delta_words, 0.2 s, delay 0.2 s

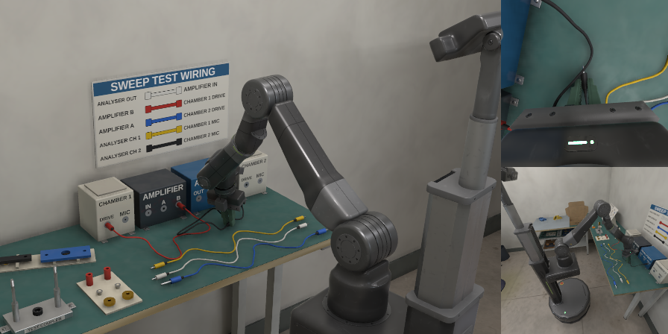R -32 974 1877, 11 97 23, 90 0 -43, 11. Base. Camera 989, 1 39 92, 100 -4 0

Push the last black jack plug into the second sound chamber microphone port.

R right 18 up 49 near 17 ccw 5 close 11 B500500500
